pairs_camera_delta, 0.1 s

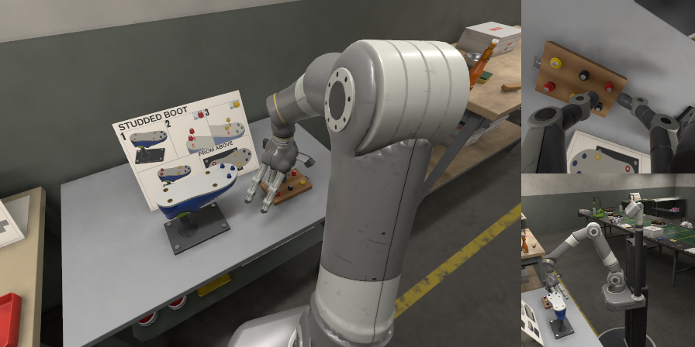R 62 30 824, 0 69 72, -60 58 -56, 26, tips 0 -26 175, 30 124 157, 0 24 178, -30 124 157. Base. Head -14 46. Camera 694, 0 -70 -72

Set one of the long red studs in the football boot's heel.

position x=+0 y=+7 z=+6 grip=+1 thumb thumb_x=+0 thumb_y=+0 thumb_z=+0 index index_x=+0 index_y=+0 index_z=+0 middle middle_x=+0 middle_y=+0 middle_z=+0 ring ring_x=+0 ring_y=+0 ring_z=+0 | base forward=+0 left=+0 turn_left=+0.0
